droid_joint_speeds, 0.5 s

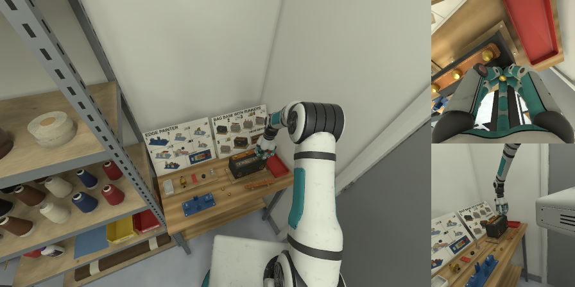R joints 1 49 86 0 45 146, 666 -6 167, 0 0 -100, -83 -56 0, 15, tips 0 -15 146, 14 -4 146, 9 12 145, -9 12 146, -15 -5 146. Torso joints 829. Base. Camera 22 196 953, 66 8 -75, 12 -99 0

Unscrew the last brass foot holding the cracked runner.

[0.00, 0.00, 0.00, 0.01, 0.00, -1.97, 1.00, 0.000, 0.005, -0.001, -0.005, 0.003, -0.003, -0.003, -0.005, -0.002, 0.003, -0.005, -0.002, 0.005, 0.002, -0.003, 0.000, 0.000, 0.000, 0.000]
